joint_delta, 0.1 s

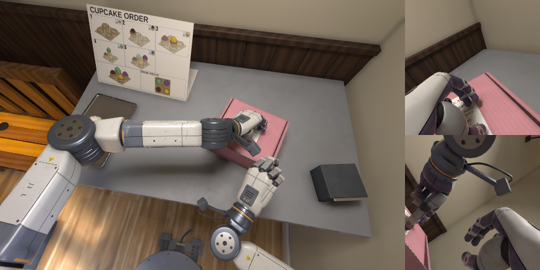R joints 66 31 -92 119 -32 -97 69, 589 -93 186, 82 -35 -45, 54 23 81, 16, tips 15 31 124, 23 62 126, 6 62 125, -10 40 66, -21 39 59. L joints 79 23 -86 82 41 -45 73, 703 -22 124, 20 -37 -91, -96 12 -26, 37, tips 15 -20 125, 24 -72 125, 6 -71 125, -10 -40 66, -21 -39 59. Torso joints 692. Base. Camera 354 -12 710, 39 22 -89, 49 -87 0

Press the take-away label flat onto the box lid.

R500501500497501504503500t500499500i500500500m500500500r500500500l500500500 L492495499489494507500498t500498499i500500500m500500500r500500500l500500499 B500500500
